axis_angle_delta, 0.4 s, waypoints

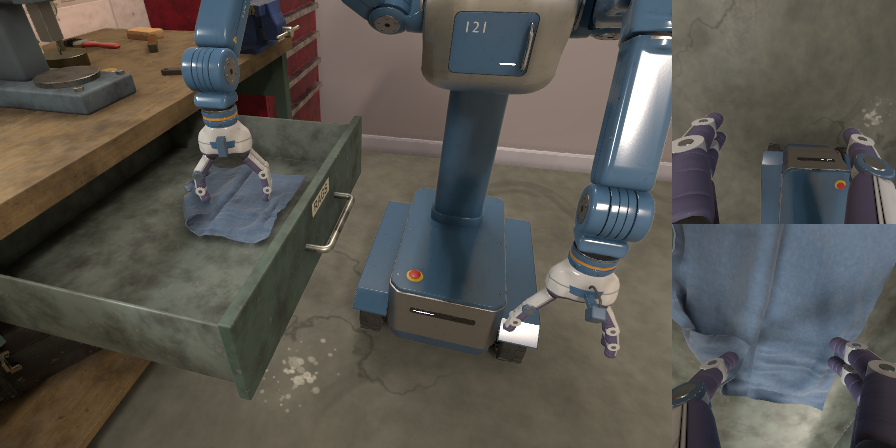R 523 -433 672, 0 0 -100, -39 92 0, 100, tips 0 -60 145, 12 57 147, -12 57 147. L 589 176 539, 5 -1 -100, 1 -100 1, 126, tips 0 75 145, 12 -74 147, -12 -74 147. Camera 1103 -30 1085, -76 -26 -59, -30 95 -3

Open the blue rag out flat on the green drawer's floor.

right position: -0.1 -0.3 0.0; rotation: -0.16 -0.05 0.99 1.5; gripper: 7.2; thumb: 0.0 1.1 0.0; index: 0.0 -1.9 0.0; middle: 0.0 -1.9 0.0
left position: 0.0 0.0 0.0; rotation: 0.87 -0.05 0.50 0.1
